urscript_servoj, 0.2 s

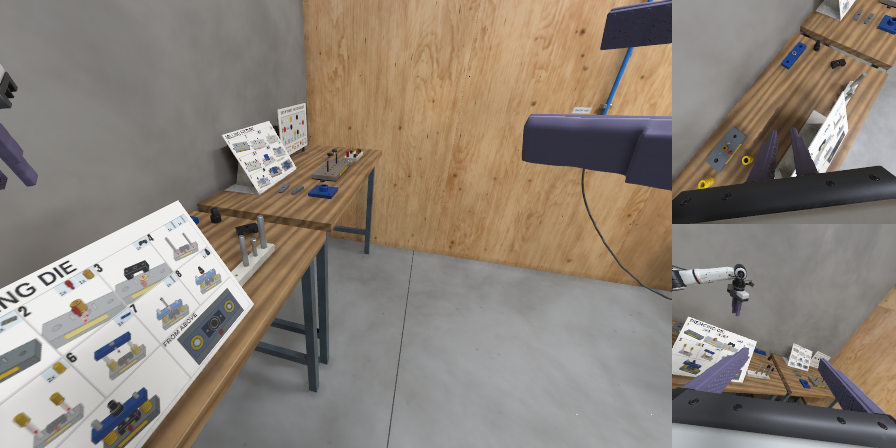R joints 66 47 3 139 -93 80 7, 370 -129 1395, 67 74 -7, 69 -59 42, 128. L joints 112 62 -68 77 -109 112 37, 517 512 1262, 38 22 -90, 50 -87 0, 23. Torso joints 401. Base. Head 5 28. Camera 160 9 1398, 88 8 -47, 9 -100 0
servoj([1.1556, 0.8179, 0.0463, 2.4234, -1.6281, 1.3912, 0.1280]) # right
rq_move(0) # right
servoj([1.9510, 1.0740, -1.1955, 1.3391, -1.8975, 1.9577, 0.6425]) # left
rq_move(209) # left
set_torso([0.401])
set_base([0.000, 0.000, 0.0000])
set_head([0.0923, 0.4903])

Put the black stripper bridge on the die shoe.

servoj([1.1490, 0.8186, 0.0529, 2.4207, -1.6238, 1.3906, 0.1215]) # right
servoj([1.9507, 1.0665, -1.1976, 1.3334, -1.9002, 1.9577, 0.6441]) # left
set_base([0.014, 0.000, -0.0871])
